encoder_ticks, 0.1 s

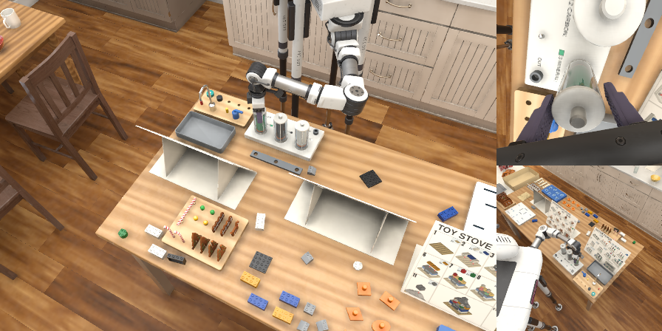R joints 9 91 80 115 85 99 158, 416 -402 983, -1 0 -100, 98 -22 -1, 65. Torso joints 657. Base. Camera 1521 -589 2249, -56 6 -82, 21 97 -8
2148,3078,2957,3360,3012,3170,3845,65,657,0,0,2048

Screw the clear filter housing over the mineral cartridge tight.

2144,3074,2969,3365,3022,3159,3537,65,666,0,0,2048
